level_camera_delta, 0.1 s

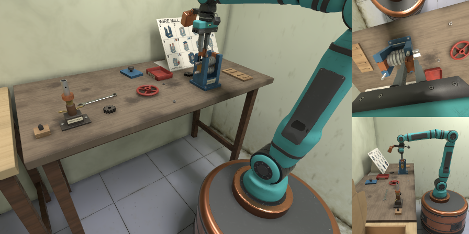R 137 263 979, 0 100 0, -81 0 -58, 20. Base. Camera 1257, 2 55 83, 100 -4 0

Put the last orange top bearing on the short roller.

R500521500500500500480 B500500500
